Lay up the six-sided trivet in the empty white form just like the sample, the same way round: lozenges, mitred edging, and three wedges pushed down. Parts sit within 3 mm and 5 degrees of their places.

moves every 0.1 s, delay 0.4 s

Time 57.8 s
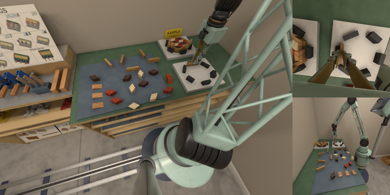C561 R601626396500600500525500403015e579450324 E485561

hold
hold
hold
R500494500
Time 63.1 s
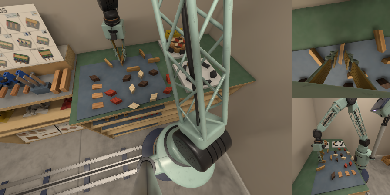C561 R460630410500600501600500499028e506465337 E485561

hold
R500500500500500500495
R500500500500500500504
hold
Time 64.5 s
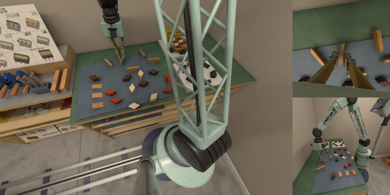C561 R460625410499600501600501499015e508463334 E485561

R550490493500493499500
R552495493499493499500
R552498493499493498500
R553500493499493497500
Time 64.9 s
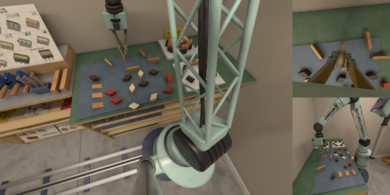C561 R472615408498600501600502506015e517456327 E485561

R553500492500493497500
R553500492500493498500
R552500492500493498500
R553500492499493498500
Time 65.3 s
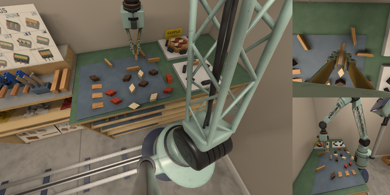C561 R495613405498600501598502517015e530451322 E485561

R553501492499493497500
R553501493499493497500
R552500493500493497500
R553500492500492497500
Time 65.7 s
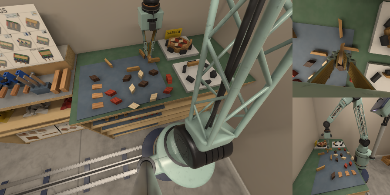C561 R518613402497600501596502528015e541447318 E485561

R553500492500493497500
R553501493499493497500
R553501493499493498500
R553500493500493497500
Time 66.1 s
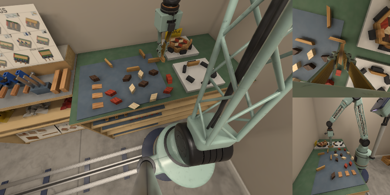C561 R542613399498600501592502539015e551445315 E485561

R553500492500493497500
R553501492500493497500
R554501493499493497500
R553500493499493497500
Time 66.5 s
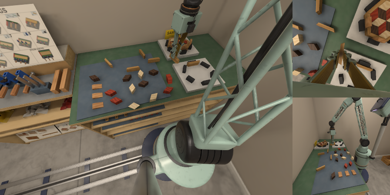C561 R568613395497600501586502550015e561444313 E485561

R553501493499493497500
R554502492500493497500
R553502493500493497500
R548503493499493497500
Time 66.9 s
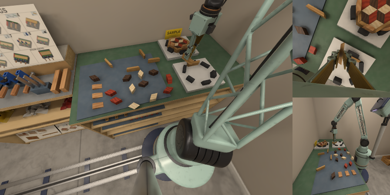C561 R588613392497600500581502558015e571444311 E485561

R542504494499494497500
R530505496499496497500
R518505498500498497500
R508504500500499497500
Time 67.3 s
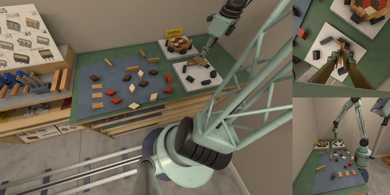C561 R611614389497600501574502567015e581446312 E485561

hold
hold
hold
hold
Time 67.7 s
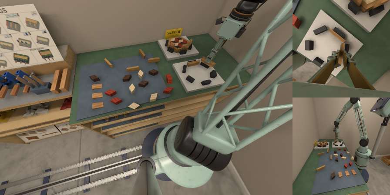C561 R620616387499600500571500570015e585447313 E485561

R501503501
R502506502
R501512502
R500516501
R500517501
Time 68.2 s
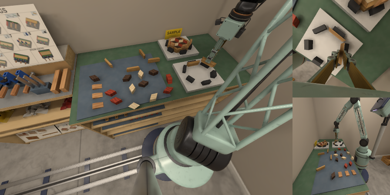C561 R620616388500600500571500570015e585447313 E485561

R500515501
R499510503
R498506505
R498503505
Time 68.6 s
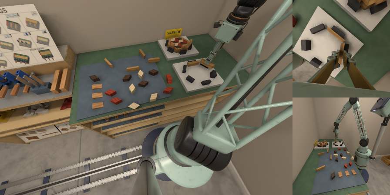C561 R620622388500600500571500570015e587449318 E485561

R499502504
hold
R500500501
hold
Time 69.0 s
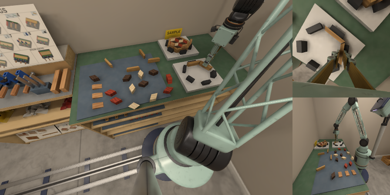C561 R620626390500600500571500570015e588451321 E485561

hold
R500500501500500500513
hold
hold
hold
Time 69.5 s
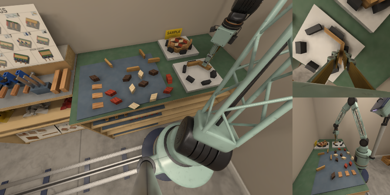C561 R620626390500600500571500570015e588451322 E485561

hold
hold
hold
hold
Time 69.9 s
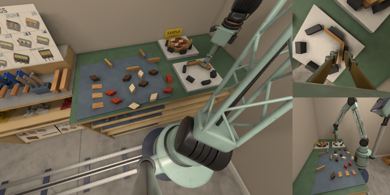C561 R620626391500600500571500570028e588451322 E485561

R500494500
R499487500
R491483502500501500500
R480484507
R465488512500502500500
R453494515500504500500
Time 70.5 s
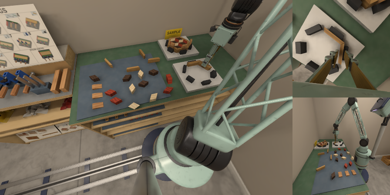C561 R620623391500600500571500570028e587450320 E485561

R449499517500504501500
R449500517500503501500
R449500517500503502500
R448500517500504502500
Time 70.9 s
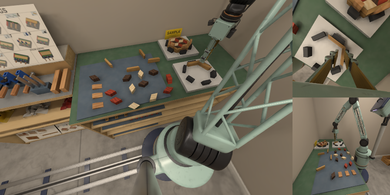C561 R608618394501600500573499568028e578448318 E485561

R448500516500504502500
R448501516501503503500
R449501517501503503500
R448501517501504503500
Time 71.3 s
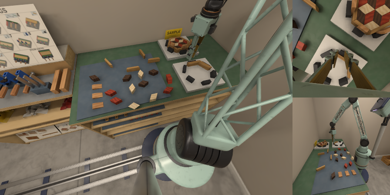C561 R583618403502600499578499563028e568448322 E485561

R448501517500504502500
R449500517500503502500
R448501517501503503500
R448500517501504503500
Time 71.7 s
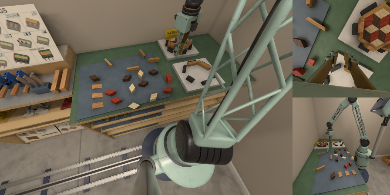C561 R560618410502600500581499558028e557450326 E485561

R448501517501504502500
R448502518500504502500
R448501517501503503500
R449502517501503503500
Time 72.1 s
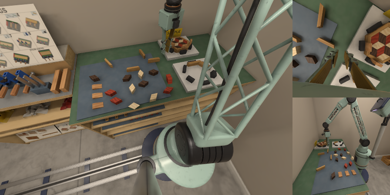C561 R537617417502600500584499554028e547453332 E485561

R453504515501503502500
R459505514501503502500
R471506510
R483505507500501502500
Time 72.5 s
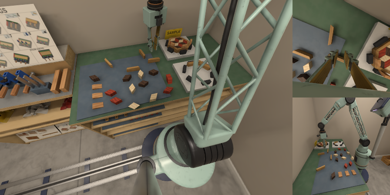C561 R517618424502600500587499550028e535458337 E485561

R493504503500501502500
hold
hold
hold
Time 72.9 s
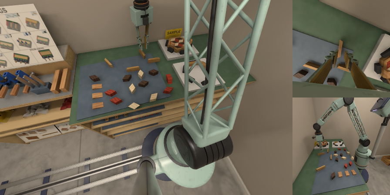C561 R501620429502600500589499546028e528462342 E485561

hold
hold
R500504501
R501508501501500501500
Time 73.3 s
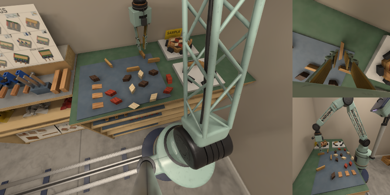C561 R500621429501600500589500546028e528462342 E485561

R501513501
R500516500
R500517500
R500514499
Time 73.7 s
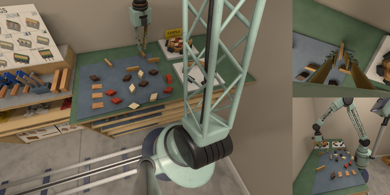C561 R500622429500600500589500546028e528462343 E485561

R500508500
R500504501
hold
R500500500500500500482
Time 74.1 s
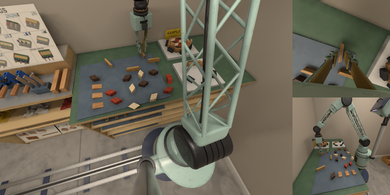C561 R500628429500600500589500546028e527465346 E485561

hold
hold
hold
hold
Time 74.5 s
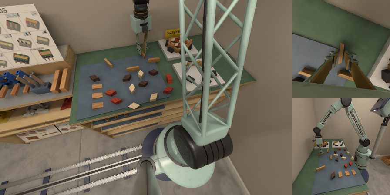C561 R500630430499600501589500546028e527465347 E485561

hold
hold
hold
R500494500
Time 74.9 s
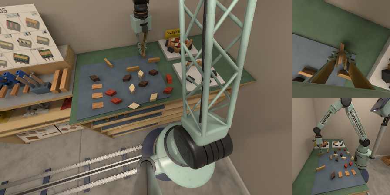C561 R500630430499600500589500546015e527465347 E485561

R500487500
R500478500
R502474499500501500500
R513473492499504500500
R525476485499508500500
R536483478499510500500
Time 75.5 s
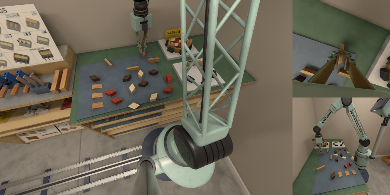C561 R500625430499600501589500546015e528463344 E485561

R542490475499510500500
R545495474499510499500
R545498474499511498500
R544499473498511498500
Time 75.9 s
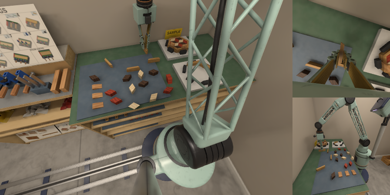C561 R510614424499600501593501536015e535456334 E485561

R545500473498511498500
R546500473498511498500
R545500473498511498500
R545500474499511498500
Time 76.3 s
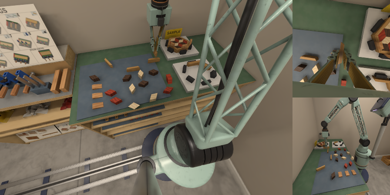C561 R532613411498600501598502518015e545450324 E485561

R545500474499510498500
R545500473499510498500
R545501474498511498500
R545501473498511497500
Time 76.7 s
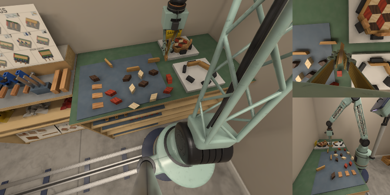C561 R552613399498600501600502502015e555445316 E485561

R544502474498511497500
R541503476499510497500
R536504479499508498500
R525504485498506498500
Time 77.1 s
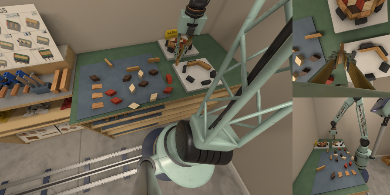C561 R569613388498600501599502487015e563442307 E485561

R514505492498504497500
R506504497
hold
hold
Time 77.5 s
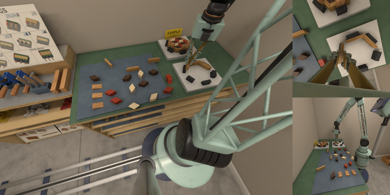C561 R585615380498600501597503475015e568441303 E485561

hold
hold
R501503501
R502507502501500501500
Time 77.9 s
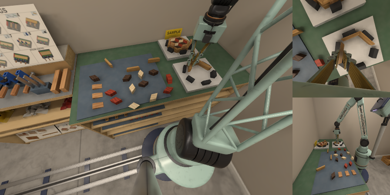C561 R586616379500600500596499473015e568442304 E485561

R501512502
R501516501
R500517501
R500515501
R499510502
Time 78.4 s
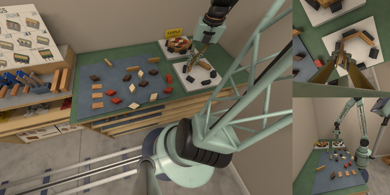C561 R587618379500600500596500473015e569443307 E485561

R498506505
R498503505
R499502504
hold
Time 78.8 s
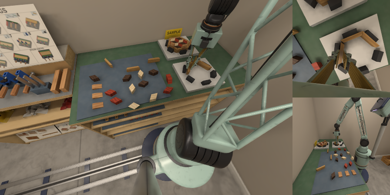C561 R587625380499600500596501473015e571445312 E485561

hold
hold
R500500500499500500513
hold
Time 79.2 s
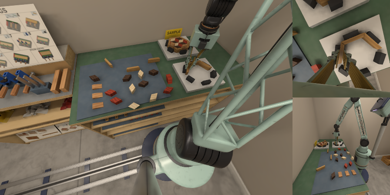C561 R586626382500600500596500473015e571445314 E485561

R500500500500500500500
hold
hold
hold
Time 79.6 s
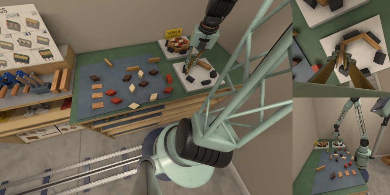C561 R586626382500600500596500473017e571446315 E485561

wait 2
R500494500
R499487500
R491482499
R480482498
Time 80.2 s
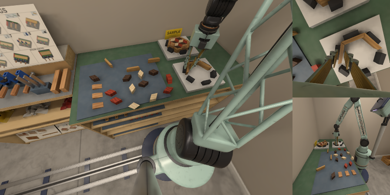C561 R586626382500600500596500473028e571446314 E485561

R465486496500501500500
R453492495
R447498494499501501500
R446499493499501501520
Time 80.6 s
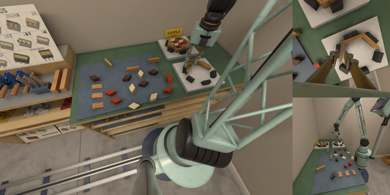C561 R583620381500600500596500473028e567443308 E485561

R447500493500502502500
R447500493
R446501494499501503500
R446501494499501503500
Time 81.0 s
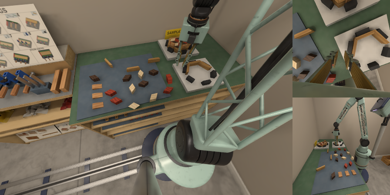C561 R563617379502600500596498471028e557441303 E485561

R447501493499501503500
R446501492499502504500
R446502493
R447502494499501504500
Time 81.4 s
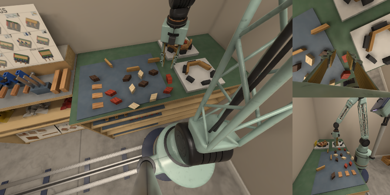C561 R539617376503600501595497469048e548441302 E485561

R450503494499501503500
R457504495499501503500
R469505496500501504500
R482506498
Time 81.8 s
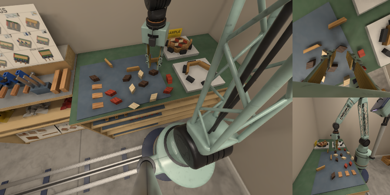C561 R516617373503600501594497467048e538442302 E485561

R493504499
R498502500
hold
hold
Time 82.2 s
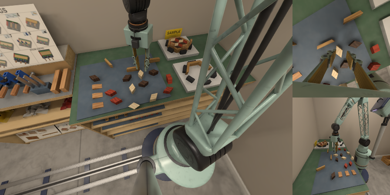C561 R500619371502600501594498465048e532443304 E485561

hold
R500503500499501500500
R501507500499502500500
R500513501
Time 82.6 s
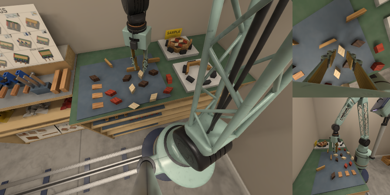C561 R498619371500600500594500466048e532443304 E485561

R500516500
R500517500
R501513499
R500508500
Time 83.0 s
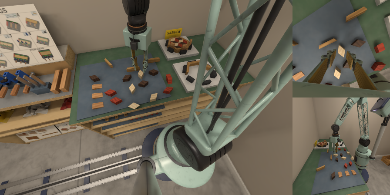C561 R499622371500600499593500464048e531444307 E485561

R500505500
hold
hold
hold
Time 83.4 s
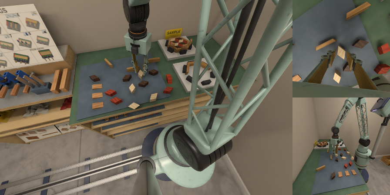C561 R499628371500600499593500464048e528446312 E485561

R500500500500500500482
hold
hold
hold
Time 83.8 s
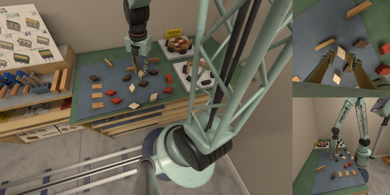C561 R499629371500600500593500464048e528447312 E485561

hold
R500500500500500500494
hold
hold
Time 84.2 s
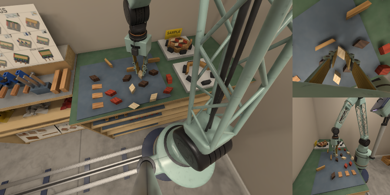C561 R499629371500600499593500464035e528447312 E485561

R500494500
R500487500
R500479500
R502475500500501500500
R513473501501505500500
R526475504502510500500
R539482506502513501500
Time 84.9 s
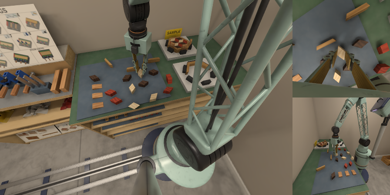C561 R499622371500600500593500464035e531445307 E485561

R548489507502514500500
R551495507502514499500
R551498506503514499500
R552500506503513498500
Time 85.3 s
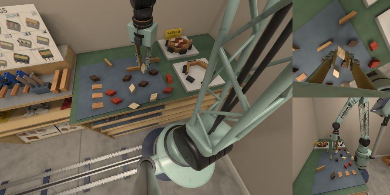C561 R509613372498600502588503452035e540440298 E485561

R552500506503513498500
R551500506502514498500
R552500506502514498500
R551501506502514499500
